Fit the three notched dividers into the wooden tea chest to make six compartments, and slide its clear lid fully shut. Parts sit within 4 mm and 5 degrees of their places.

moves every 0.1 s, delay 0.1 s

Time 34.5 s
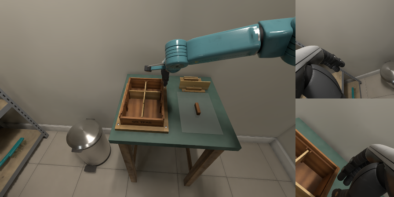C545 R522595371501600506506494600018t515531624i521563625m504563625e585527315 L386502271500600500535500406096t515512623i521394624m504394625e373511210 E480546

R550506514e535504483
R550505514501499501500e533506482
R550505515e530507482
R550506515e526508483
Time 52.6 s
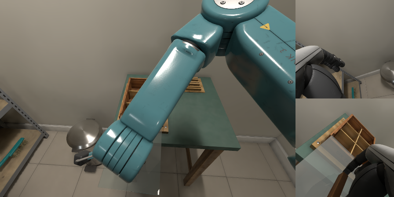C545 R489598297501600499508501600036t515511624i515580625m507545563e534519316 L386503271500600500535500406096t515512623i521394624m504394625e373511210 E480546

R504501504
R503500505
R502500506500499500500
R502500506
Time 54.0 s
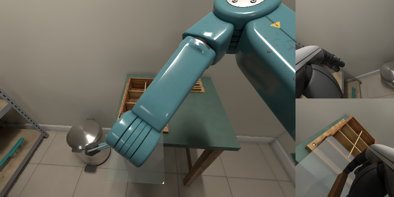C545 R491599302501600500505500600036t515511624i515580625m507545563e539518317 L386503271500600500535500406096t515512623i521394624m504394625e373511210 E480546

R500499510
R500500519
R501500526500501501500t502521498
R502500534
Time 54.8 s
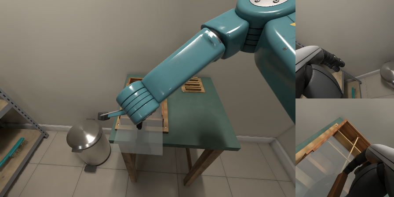C545 R492599326501600500507500600036t515511625i515580625m507545563e553519319 L386503271500600500535500406096t515512623i521394624m504394625e373511210 E480546

R503499542
R503499542
R503499541
R502499535
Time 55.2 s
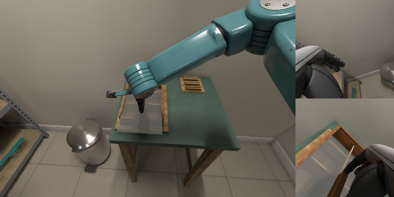C545 R493599343501600500507500600036t515511625i515580625m507545563e558521320 L386503271500600500535500406096t515512623i521394624m504394625e373511210 E480546

R502499529
R501499521e500499500
R501499515
R500499510
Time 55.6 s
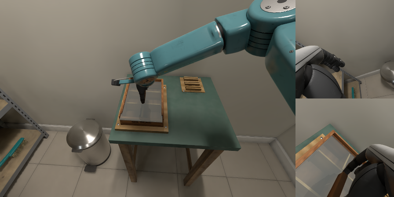C545 R493598353501600500507500600036t515511625i515580625m507545563e558521320 L386502271500600500535500406096t515512623i521394624m504394625e373511210 E480546

R500500506t501517498i501483498
R500500503t500506500i500494500
Rt501500500i500501500
Rt500499500i500502500
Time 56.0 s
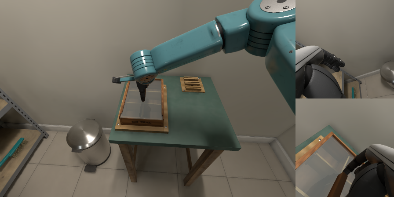C545 R493599355501600500507500600038t515509625i515580626m507545563e558521320 L386502271500600500535500406096t515512623i521394624m504394625e373511210 E480546

Rt500499500i500502500
R500500501t500499500i500503500
Rt500497500i500506500m500500501
Rt500492500i500510500m500499505
Rt500491500m500498507
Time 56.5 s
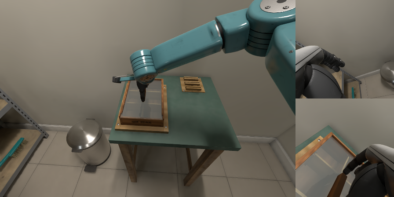C545 R493599355500600500507500600044t515506625i515586626m507545563e558521320 L386502271500600500535500406096t515512623i521394624m504394625e373511210 E480546

Rt500496500m500498508
R500498500m500500506
R500494500m500501504
R500487500t500501500
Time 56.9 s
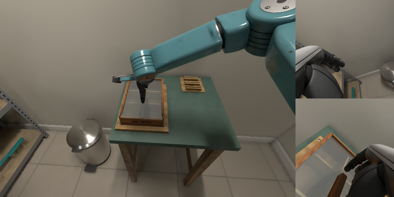C545 R493598355500600500507500600052t515500625i515592626m507543572e559521320 L386502271500600500535500406096t515512623i521394624m504394625e373511210 E480546

R500479499m500500502
R503474498
R508472494
R516473489
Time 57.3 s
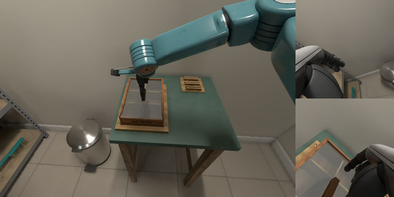C545 R494589354500600501507499600052t515501625i515592626m507543574e562516318 L386502271500600500535500406096t515512623i521394624m504394625e373511210 E480546

R525475482
R531476478
R533478476
R529481479
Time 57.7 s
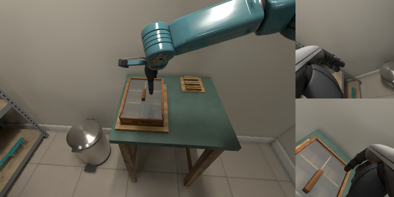C545 R505578347500600501507499600052t515501625i515592626m507543574e576510313 L386502271500600500535500406096t515512623i521394624m504394625e373511210 E480546

R521487485e522493489
R512493491e512495493
R505497497e504495496
Re500498499
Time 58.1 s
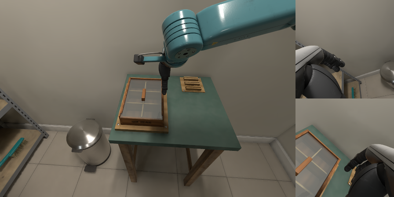C545 R513574341500600501507499600052t515501625i515592626m507543574e582508310 L386502271500600500535500406096t515512623i521394624m504394625e373511210 E480546

R500500500
hold
hold
hold
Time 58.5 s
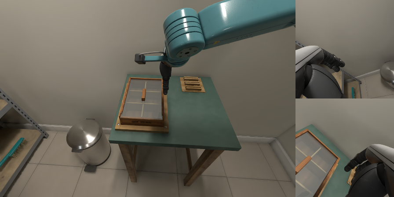C545 R513573341500600500507500600052t515501625i515592626m507543574e582508310 L386502271500600500535500406096t515512623i521394624m504394625e373511210 E480546

hold
hold
hold
hold
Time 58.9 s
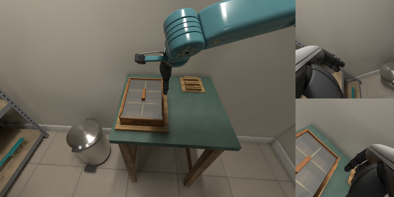C545 R513573341500600500507500600052t515501625i515592626m507543574e582508310 L386502271500600500535500406096t515512623i521394624m504394625e373511210 E480546

hold
hold
hold
hold
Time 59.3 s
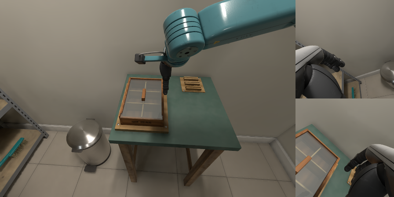C545 R513573341500600500507500600052t515501625i515592626m507543574e582508310 L386502271500600500535500406096t515512623i521394624m504394625e373511210 E480546

done
